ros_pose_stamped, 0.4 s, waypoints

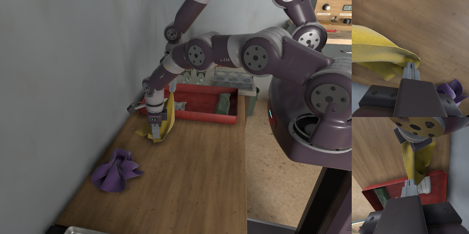R 505 -181 971, 5 0 -100, 100 1 5, 1. L 542 -56 820, 3 -2 -100, -29 96 -2, 2. Base. Camera 251 685 1419, 23 -81 -55, -97 -26 -2
right_pose: {position: {x: 0.5046, y: -0.1806, z: 0.9714}, orientation: {x: 0.704, y: 0.710, z: 0.019, w: 0.020}}
right_gripper: {position: 0.0008}
left_pose: {position: {x: 0.5420, y: -0.0557, z: 0.8201}, orientation: {x: -0.145, y: 0.989, z: -0.010, w: 0.012}}
left_gripper: {position: 0.0023}
base: {forward: 0.0000, left: 0.0000, turn_left: 0.000}

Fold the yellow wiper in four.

right_pose: {position: {x: 0.5063, y: -0.1811, z: 0.9909}, orientation: {x: 0.703, y: 0.710, z: 0.022, w: 0.022}}
right_gripper: {position: 0.0000}
left_pose: {position: {x: 0.5351, y: -0.0445, z: 0.8684}, orientation: {x: -0.240, y: 0.971, z: -0.019, w: 0.017}}
left_gripper: {position: 0.0000}
base: {forward: 0.0001, left: 0.0000, turn_left: 0.000}
